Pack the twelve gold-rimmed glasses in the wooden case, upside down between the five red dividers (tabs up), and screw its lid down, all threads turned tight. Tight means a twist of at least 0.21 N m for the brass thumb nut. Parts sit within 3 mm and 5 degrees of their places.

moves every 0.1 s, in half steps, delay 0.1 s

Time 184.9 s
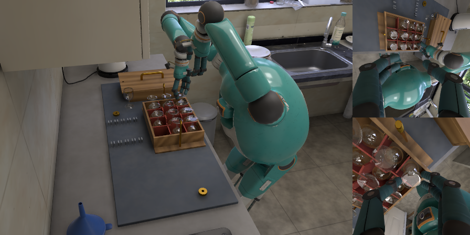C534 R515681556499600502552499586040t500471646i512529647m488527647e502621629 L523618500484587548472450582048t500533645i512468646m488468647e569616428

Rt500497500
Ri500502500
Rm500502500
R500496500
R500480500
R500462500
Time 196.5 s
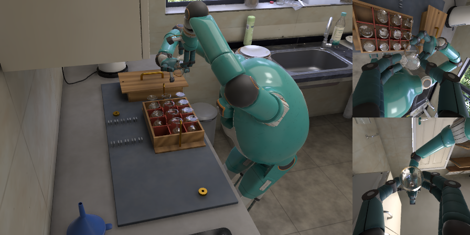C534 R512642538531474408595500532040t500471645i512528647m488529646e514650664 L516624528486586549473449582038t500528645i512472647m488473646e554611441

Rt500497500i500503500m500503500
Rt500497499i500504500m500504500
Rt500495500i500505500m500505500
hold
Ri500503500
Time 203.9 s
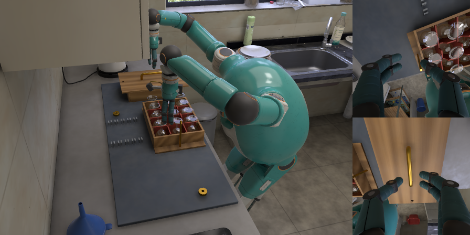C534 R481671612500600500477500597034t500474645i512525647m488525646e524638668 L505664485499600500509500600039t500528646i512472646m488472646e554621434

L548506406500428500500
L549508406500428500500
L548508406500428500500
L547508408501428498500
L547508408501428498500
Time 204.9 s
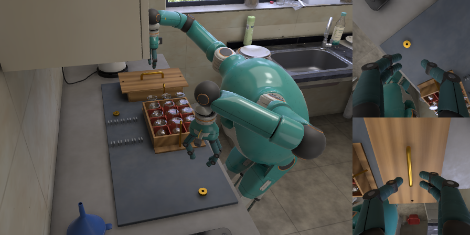C534 R481671612500600500477500597034t500474645i512525647m488525646e524637668 L530670436500600500406500534040t500529646i512472646m488472646e597634414

L503580489500492500500
L501578498
L500562500
L500542500
L500522500
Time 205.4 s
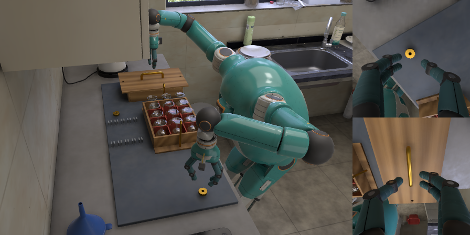C534 R481671612500600500477500597034t500474645i512525647m488525646e524637668 L531689433500600500404500528040t500529646i512472646m488472646e603638413

hold
L499500502
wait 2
L500500500
R499510498 L500510500
R494528494 L502528501
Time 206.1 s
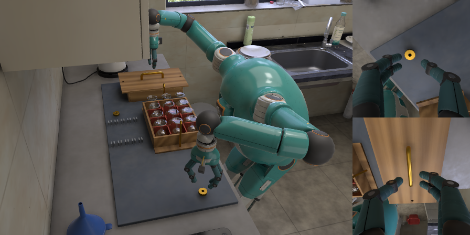C534 R481671612500600500477500597034t500474645i512525647m488525646e524637668 L531691434500600500404500528040t500529646i512472646m488472646e604638413

R492540493t500504500i500495500m500496500 L502538499t500497499i500501500m500501500
R494540494 L502538499t500493498i500504499m500505499
R499534498i500495500m500495500 L502532501t500497500i500501500m500502500
R500530500t500499500i500499500m500500501 L500528500t500494499i500505499m500505499
R500522500t500504499i500497499m500497499 L500520500t500497501i500506501m500504501
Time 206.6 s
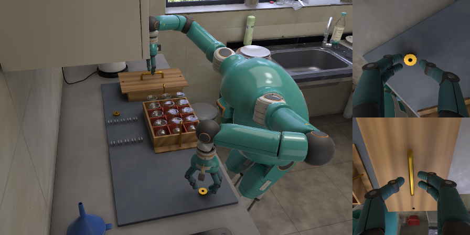C534 R480680611500600500477500597027t500477645i512521647m488522646e524639669 L531699434500600500404500528033t500525644i512474646m488475646e604639413

R500512500t500502501i500497500m500497500 L500510500t500496501i500509501
Rt500504501i500495500m500495500 Lt500497501i500503501m500504501
Rt500503501 Lt500496500i500499500m500505500
Rt500505500i500495500m500495500 Lt500497499i500503499m500503499
Rt500506500i500495500m500495500 Lt500492497i500509497m500506498
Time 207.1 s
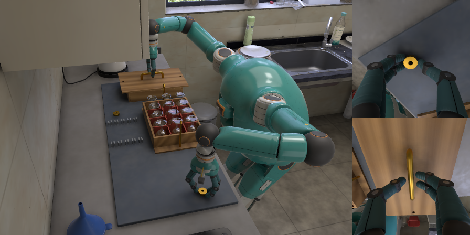C534 R480683611500600500477500597020t500481646i512516647m488518647e525640669 L531702434500600500404500528024t500521646i512479647m488480647e604639413

Rt500505500i500495500m500495500 Lt500490496i500511497m500507497
Rt500505500i500495500m500495500
Rt500505500i500499500m500495500 Lt500490496i500510497m500507498
Rt500501500m500495500
Rt500506497i500495498m500496498 Lt500490497
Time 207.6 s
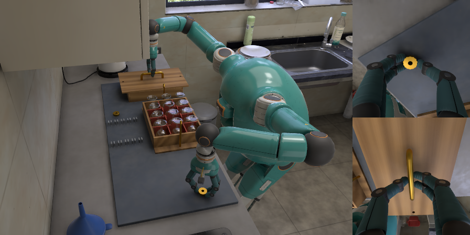C534 R480683611500600500477500597009t500487646i512512647m488512647e525640669 L531702434500600500404500528021t500519645i512480647m488481646e604639413

Rt500511494i500490496m500492496
Rt500516492i500487494m500489494
Ri500488495
R500490500m500489495 L500490500
R500474500 L499474502
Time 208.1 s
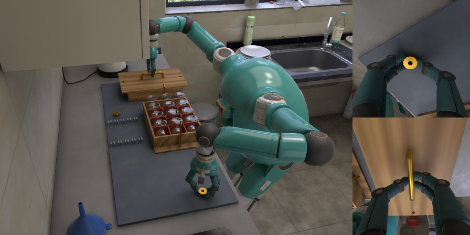C534 R480683611500600500477500597006t500488645i512511646m488511646e525640669 L531702434500600500404500528021t500520645i512480647m488481646e604639413

R501454498 L500454506500486500500
R503438497500498500500 L498436512500462500500
R508420494500496500500 L499422518500436500500
R511406493500494500500 L497410522500414500500t500488496i500511497m500507498
R511408491500494500500e482472476 L499412525500410500500t500487495i500512496m500508497
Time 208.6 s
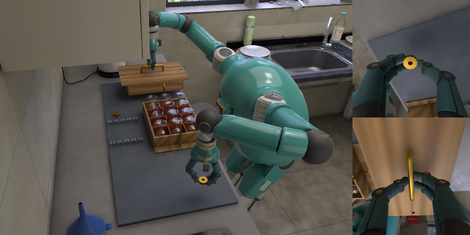C534 R480668610500600499475501597006t500488645i512511646m488511646e521637666 L531686437500600500400500494021t500520645i512480647m488481646e602637414

R509422490500494500500e494462479 L498426527500420500500t500485494i500514496m500510497
R509432490500494500500e508448481 L496440526501430498500
R512438483500490500500e510444480 L495446538501428498500
R518440462500478500500e502446471 L494450561500416500500
R522450440500464500500e491452462 L493458577500406500500e454470513
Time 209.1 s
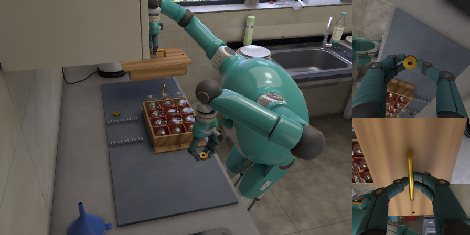C534 R483651607500600500469501595006t500488645i512511646m488511646e521627662 L530669444500600500424500435021t500519645i512481647m488482646e595634414

R526472422502454501500e480466456 L492470581500400500500e451468516
R527488412499448502500e472474454 L492478575500404500500e457470518
R525496410499446502500e469478451 L496488555500424500500
R527496410500446500500e468480446 L498492533500448500500
R528496408500446500500e470480441 L500496515502474501500
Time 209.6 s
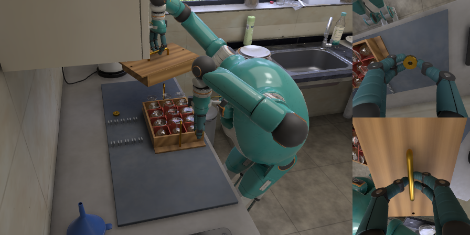C534 R490644585500600500429500571006t500488645i512511646m488511646e514617646 L528661464500600499501499400021t500519645i512481647m488482646e583626419

R526496408500446500500e470482434
R525494405498446499500e471482431
R525498405498448499500e473484425
R523500405499450502500e474488421 L500500500
R523500405499452502500e478492416
